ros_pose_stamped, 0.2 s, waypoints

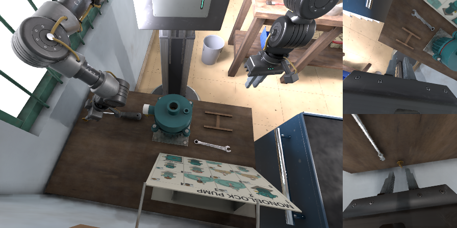R 431 -414 66, -1 -67 -74, 100 -1 0, 30. L 406 258 281, 0 0 -100, 12 -99 0, 18. Base. Camera 770 -37 758, -45 1 -89, -1 100 1
right_pose: {position: {x: 0.4306, y: -0.4144, z: 0.0661}, orientation: {x: 0.661, y: 0.658, z: -0.257, w: 0.253}}
right_gripper: {position: 0.0303}
left_pose: {position: {x: 0.4064, y: 0.2578, z: 0.2812}, orientation: {x: 0.998, y: 0.062, z: 0.000, w: 0.002}}
left_gripper: {position: 0.0181}
base: {forward: 0.0000, left: 0.0000, turn_left: 0.000}

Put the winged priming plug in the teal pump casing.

right_pose: {position: {x: 0.4311, y: -0.4194, z: 0.0599}, orientation: {x: 0.661, y: 0.658, z: -0.257, w: 0.253}}
left_pose: {position: {x: 0.4064, y: 0.2577, z: 0.2813}, orientation: {x: 0.998, y: 0.062, z: 0.000, w: 0.002}}
